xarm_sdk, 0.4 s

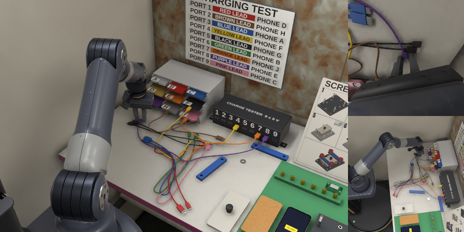R 600 255 13, 8 3 -100, -40 92 0, 19. Base. Camera -325 -537 980, 65 44 -62, 55 -83 -2
arm.set_servo_cartesian([600.2, 255.2, 12.5, -179.8, 5.2, -156.2])
arm.set_gripper_position(145)
base.move(0.0, 0.0, 0.0)

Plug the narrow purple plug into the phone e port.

arm.set_servo_cartesian([591.6, 251.2, 11.7, -179.8, 5.4, -156.4])
base.move(0.1, 0.0, 0.0)
